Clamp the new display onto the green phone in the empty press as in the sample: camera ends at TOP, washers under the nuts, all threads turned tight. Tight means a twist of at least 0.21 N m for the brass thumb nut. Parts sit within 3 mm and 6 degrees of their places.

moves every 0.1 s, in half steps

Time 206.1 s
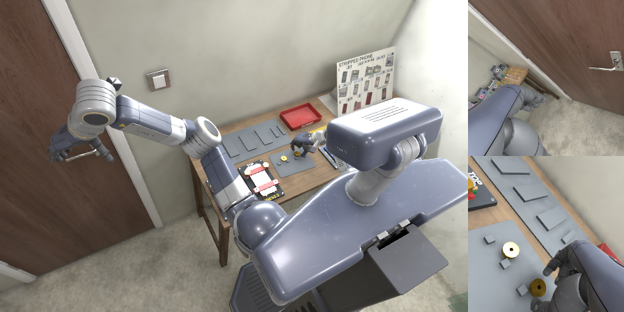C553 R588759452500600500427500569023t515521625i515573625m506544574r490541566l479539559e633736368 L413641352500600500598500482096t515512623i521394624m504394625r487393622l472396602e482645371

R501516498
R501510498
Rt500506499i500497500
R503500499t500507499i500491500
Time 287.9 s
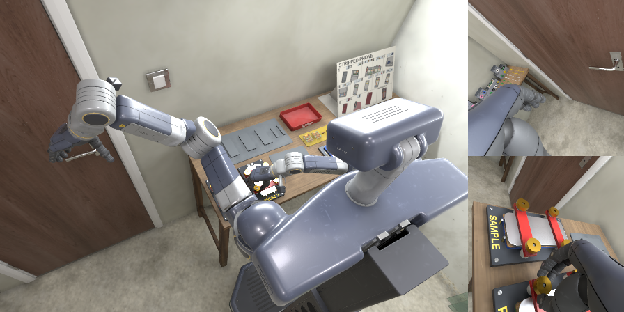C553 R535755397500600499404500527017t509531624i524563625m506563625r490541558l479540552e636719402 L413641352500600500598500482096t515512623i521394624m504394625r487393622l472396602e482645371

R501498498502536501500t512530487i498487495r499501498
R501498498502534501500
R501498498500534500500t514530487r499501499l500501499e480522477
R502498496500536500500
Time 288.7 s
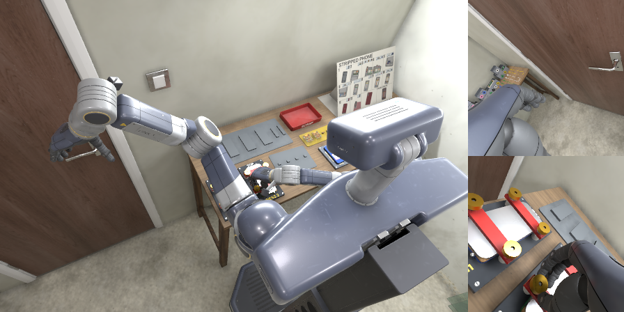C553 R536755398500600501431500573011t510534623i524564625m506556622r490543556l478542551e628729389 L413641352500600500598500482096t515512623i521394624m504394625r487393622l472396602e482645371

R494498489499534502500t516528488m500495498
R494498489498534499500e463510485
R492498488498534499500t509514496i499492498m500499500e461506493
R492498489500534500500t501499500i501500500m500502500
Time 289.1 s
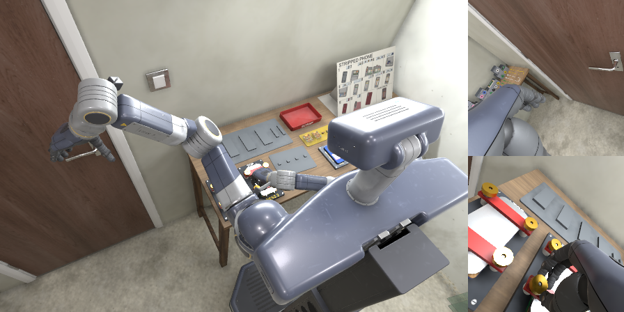C553 R536755398500600500453500588008t507536622i524564625m506554622r490543556l478542551e622732385 L413641352500600500598500482096t515512623i521394624m504394625r487393622l472396602e482645371

R492498489500524500500t502497500i500501500m500503500
R493498490500510500500t504496500i500503500m500504500
Rt505495501i500504500m500505501
R495498491t506491501i500509500m501512502r500499502l500499501
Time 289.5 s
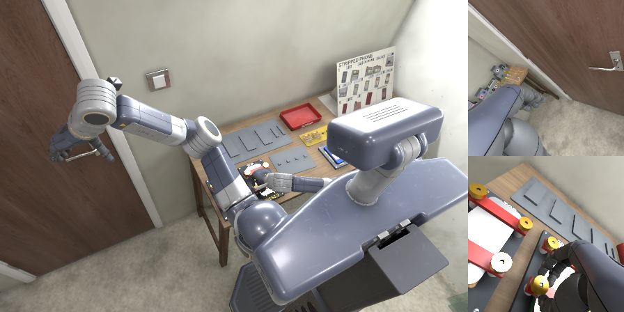C553 R535755397500600500461500592018t509529623i524567625m506559622r490543556l478542551e618733384 L413641352500600500598500482096t515512623i521394624m504394625r487393622l472396602e482645371

Rt507489502i500509501m501517503r500496504l501497503
Rt506490501i500505500m501518502r500499505l501498505
Rt504495501m500510501r500499503
Ri500499500m500501501r500500506l500500503
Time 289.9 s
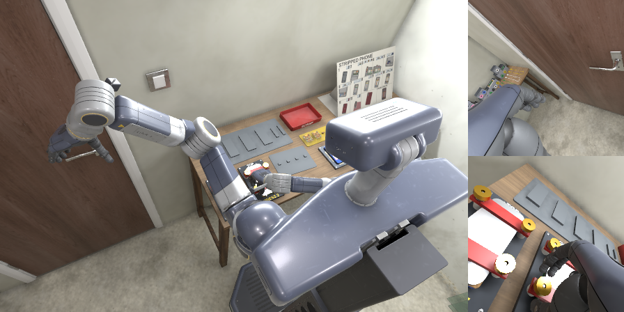C553 R534755396500600500460500592041t515519624i524574625m507577625r490541561l479539555e617733385 L412641351500600500598500482096t515512623i521394624m504394625r487393622l472396602e482645371

Rt500501500l500501503
Rt500501500r500499505l500500503
Rr500500502
Rr500500501
R503496499499498502500l501500501
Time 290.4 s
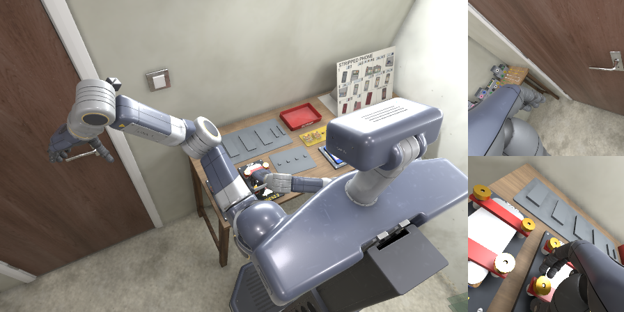C553 R534755396500600500460500592038t515520624i524573625m507574625r490540566l478539558e617733385 L412641352500600500598500482096t515512623i521394624m504394625r487393622l472396602e482645371

R501480503499490502500
R499464506500478500500
R495456515500454500500
R490458526500434500500e529472551
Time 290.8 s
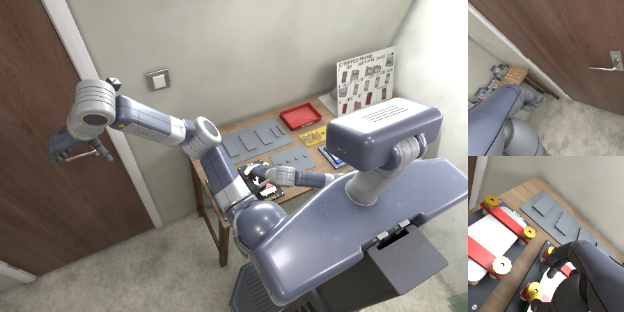C553 R534748398500600500443500582038t515520624i524573625m507574625r490540566l479539559e619731389 L412641352500600500598500482096t515512623i521394624m504394625r487393622l472396602e482645371

R485470537500428500500e534464560
R480482544499426502500e532458559
R478494547499426502500
R480504548499426502500
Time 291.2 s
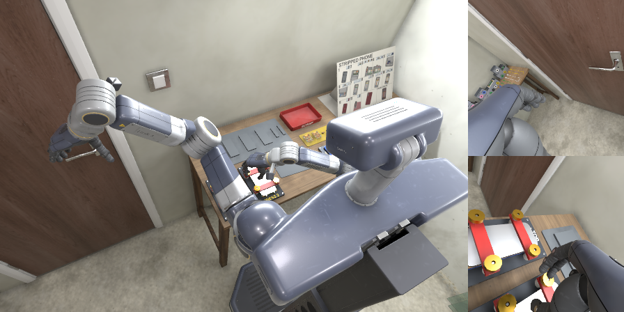C553 R529744408500600500408500539038t515520624i524573625m507574625r490540566l479539559e626722402 L413641352500600500598500482096t515512623i521394624m504394625r487393622l472396602e482645371

R480516544499426502500
R482528538499430502500
R488534525499442502500
R493534515501458503500
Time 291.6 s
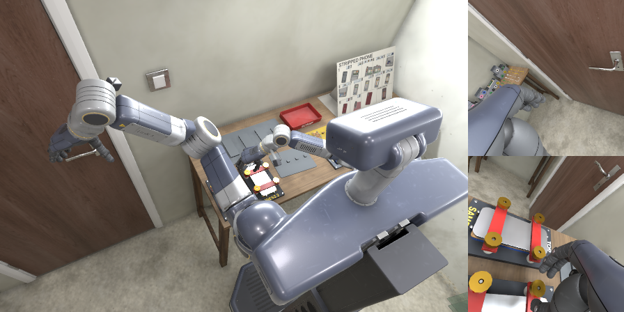C553 R525750416500600499401500488038t515520624i524573625m507574625r490540566l479539559e626713411 L412641352500600500598500482096t515512623i521394624m504394625r487393622l472396602e482645371

R497530505501478503500
R502524501
R504514497
hold
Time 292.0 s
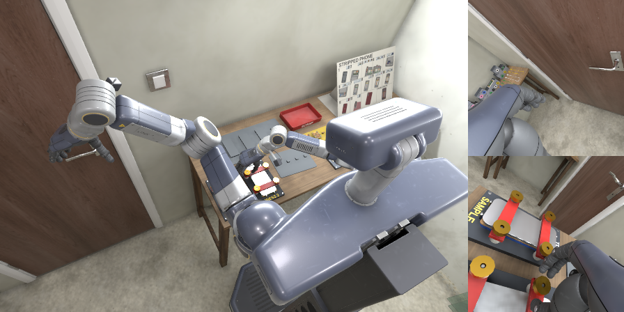C553 R524755417499600500402499478038t515520624i524573625m507574625r490540566l479539559e625714410 L413641352500600500598500482096t515512623i521394624m504394625r487393622l472396602e482645371

hold
Ri500499500m500499500
R501498498t500502500i500498500m500498500
R501496498t500509499i499495499m500495499r500500498l500500499
Rt500506500i500493500m500493500r500500501l500500501
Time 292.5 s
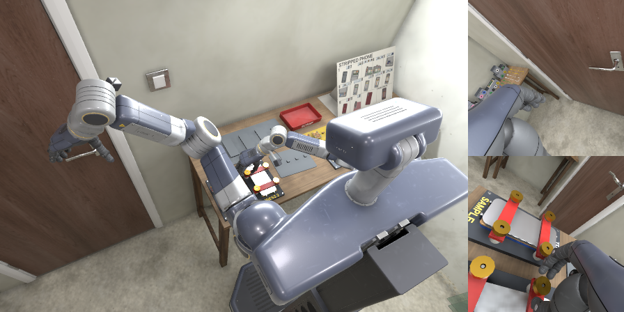C553 R524755417499600500402499479031t515525624i523570625m507571625r490540565l479539559e625714410 L412641352500600500598500482096t515512623i521394624m504394625r487393622l472396602e482645371

Rt500510500i500489500m500488500r500500501
Rt500502500i500499500m500498500r500500501l500500501
Rt501513496i499496498m499496497r500500497l500500498
Rt502524491i498492496m499492495
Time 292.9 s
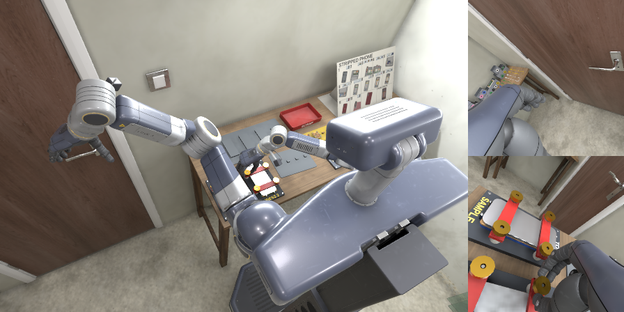C553 R525755417500600500402500479021t515529624i523565624m506565624r490540565l479539559e625714410 L413641352500600500598500482096t515512623i521394624m504394625r487393622l472396602e482645371

R501500498500502500500t503528489i498489496m499489495l501500497
R498498499500514500500t503528489i499487496m500487495r500500497l501501497
R498498499500528500500t502527490i499486496r500500497
R500498500500538500500l500500498
